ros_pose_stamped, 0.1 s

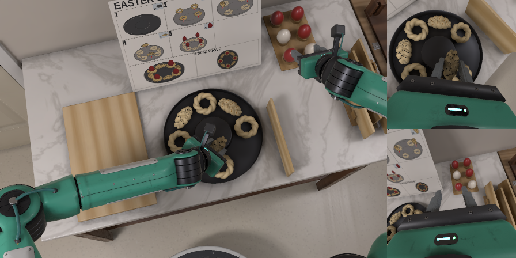R 580 -553 209, 72 -15 -68, -20 -98 0, 52. L 479 -240 71, 25 -55 -80, -91 -42 0, 37. Base. Camera 227 -62 1149, 29 -13 -95, -43 -90 -1
right_pose: {position: {x: 0.5796, y: -0.5527, z: 0.2086}, orientation: {x: 0.912, y: -0.095, z: 0.398, w: 0.039}}
right_gripper: {position: 0.0515}
left_pose: {position: {x: 0.4786, y: -0.2396, z: 0.0711}, orientation: {x: 0.798, y: -0.512, z: 0.268, w: 0.171}}
left_gripper: {position: 0.0373}
base: {forward: 0.0000, left: 0.0000, turn_left: 0.000}

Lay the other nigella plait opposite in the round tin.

right_pose: {position: {x: 0.5797, y: -0.5526, z: 0.2090}, orientation: {x: 0.911, y: -0.095, z: 0.398, w: 0.039}}
left_pose: {position: {x: 0.4615, y: -0.2846, z: 0.0631}, orientation: {x: 0.820, y: -0.476, z: 0.274, w: 0.159}}
left_gripper: {position: 0.0335}
base: {forward: 0.0001, left: 0.0000, turn_left: 0.000}
